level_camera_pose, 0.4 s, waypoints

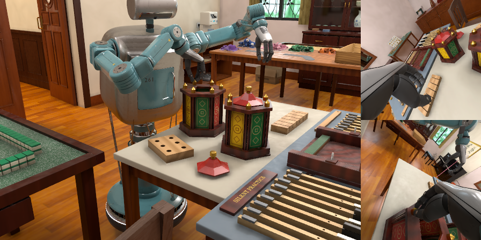R 58 333 1436, 1 100 0, 94 -1 35, 2, tips 15 38 124, 21 55 125, 4 55 125. L 364 261 1505, 0 100 0, -35 0 94, 32, tips 15 -23 124, 24 -71 125, 7 -71 125. Base. Camera 544, 0 34 94, 100 1 0
R514583609501600500594499535002t500500500i500500500m500500500 L591565626500600500465500594032t500500500i500500500m500500500 B500500500

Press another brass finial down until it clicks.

R514588609500600500594500534002i498500501m502502502 L591566626500600500465500594032
